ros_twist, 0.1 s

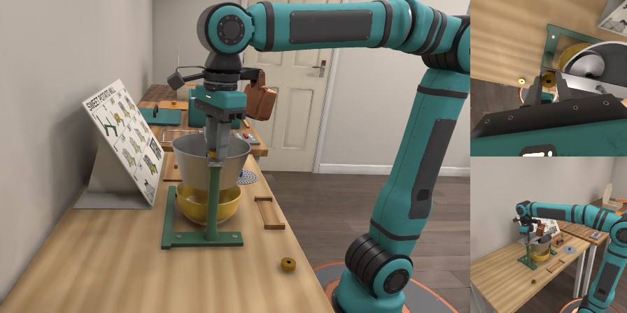R 539 105 214, 0 0 -100, 49 -87 0, 27. Camera 575 724 425, -11 -93 -34, -99 9 8

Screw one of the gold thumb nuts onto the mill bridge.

twist: {linear: {x: 0.000, y: 0.000, z: 0.000}, angular: {x: 0.00, y: 0.00, z: 0.00}}
gripper: {position: 0.000}
